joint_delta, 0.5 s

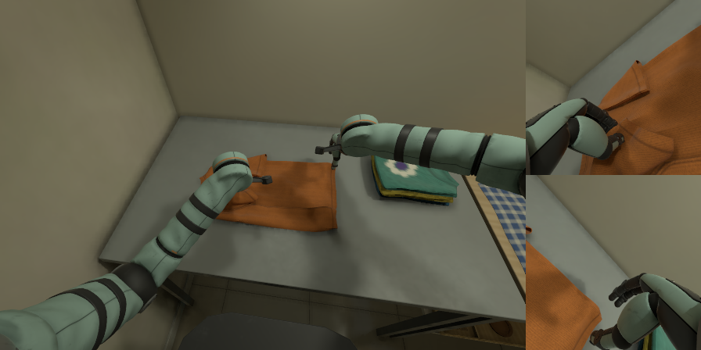R joints 80 41 -88 80 65 -62 91, 615 -124 83, 0 0 -100, 100 1 0, 48, tips 13 9 105, 18 69 105, 3 69 105. L joints 28 12 -24 100 31 -117 93, 502 148 37, -4 -2 -100, -90 -43 5, 0, tips 15 -39 101, 18 -50 105, 5 -47 104. Torso joints 275. Base. Head 8 46. Camera 121 11 596, 62 10 -78, 14 -99 -1

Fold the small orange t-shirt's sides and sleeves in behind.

R500501500501500500500501t500500500i500499500m500499500 L541504495437490473612500t503474484i499525487m500511494 B500500500 E500500
